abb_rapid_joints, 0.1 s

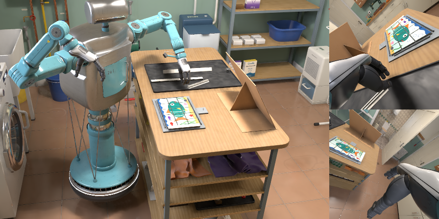R joints -2 92 65 113 110 -100 9, 360 -400 363, 0 0 -100, 92 38 0, 96, tips 15 -12 123, 21 106 124, 4 106 125. L joints 75 93 -81 136 63 -44 28, 404 318 57, 0 0 -100, -91 42 0, 14, tips 15 -32 125, 23 -62 125, 7 -62 125. Torso joints 240. Base. Camera 1395 -1398 1050, -47 72 -52, 83 56 2
T_ROB_R: MoveAbsJ [-2.1,91.6,65.0,112.6,110.1,-99.6,9.3], vmax, fine, tool0;
T_ROB_R: g_MoveTo 96.0;
T_ROB_R: Set_thumb [15.1,-12.1,123.1];
T_ROB_R: Set_index [21.2,105.7,124.2];
T_ROB_R: Set_middle [4.1,106.4,125.3];
T_ROB_L: MoveAbsJ [75.3,92.8,-80.7,135.5,62.5,-43.9,27.7], vmax, fine, tool0;
T_ROB_L: g_MoveTo 14.2;
T_ROB_L: Set_thumb [15.3,-32.3,124.7];
T_ROB_L: Set_index [23.5,-61.5,125.4];
T_ROB_L: Set_middle [6.6,-61.5,125.3];
Set_torso [239.8];
Set_base [0.0,0.0,0.0];

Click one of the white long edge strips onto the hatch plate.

T_ROB_R: MoveAbsJ [-2.1,91.6,65.1,112.7,110.1,-99.7,9.4], vmax, fine, tool0;
T_ROB_R: Set_thumb [15.0,-12.0,123.1];
T_ROB_R: Set_index [21.2,105.6,124.3];
T_ROB_R: Set_middle [4.0,106.3,125.3];
T_ROB_L: MoveAbsJ [75.0,96.6,-80.3,135.7,68.9,-41.3,18.7], vmax, fine, tool0;
T_ROB_L: g_MoveTo 37.6;
T_ROB_L: Set_thumb [15.3,-18.9,124.7];
T_ROB_L: Set_index [23.5,-74.9,125.4];
T_ROB_L: Set_middle [6.6,-74.9,125.3];
